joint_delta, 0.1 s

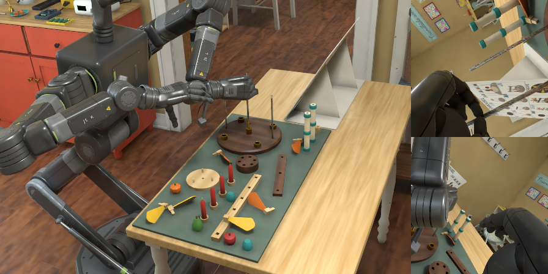R joints 104 77 -81 134 96 -32 11, 405 -130 262, 24 46 -86, 55 66 51, 96, tips 15 -12 123, 21 106 124, 4 106 125, -13 107 122, -28 104 102. L joints 130 -2 -131 109 75 -115 68, 455 167 203, -3 98 -20, -100 -3 1, 0, tips 18 -37 106, 19 -52 108, 7 -45 63, -11 -43 56, -22 -42 51. Torso joints 211. Base. Camera 1084 -1247 955, -42 74 -52, 89 45 -8

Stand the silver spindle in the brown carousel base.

R500500500500500500500500 L490496496498498499509500t501496499i501506496m500500500r500500500l500500500
